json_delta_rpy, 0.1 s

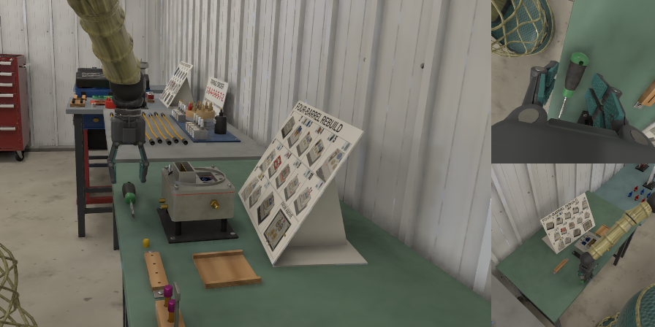R 463 201 62, 0 -1 -100, 85 52 -1, 59. Base. Camera 1010 -857 413, -21 94 -26, 97 24 6

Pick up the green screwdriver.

{}
